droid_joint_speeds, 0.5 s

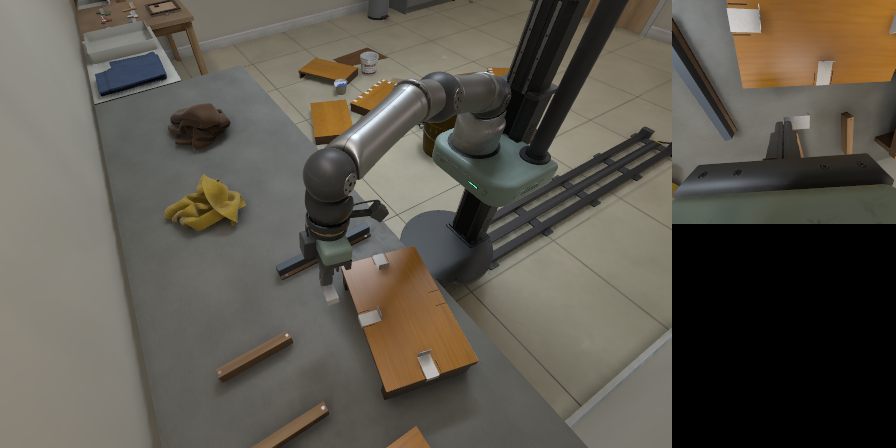R joints -17 61 15 28 -12 81 34, 736 273 955, 15 10 -98, 17 98 12, 0. Torso joints 422. Base. Camera 867 578 1496, -30 -57 -76, -86 50 -4

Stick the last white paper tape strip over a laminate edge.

[0.04, -0.15, 0.27, 0.24, -0.16, 0.01, -0.57, 1.00, -0.001, 0.000, 0.000, 0.000]
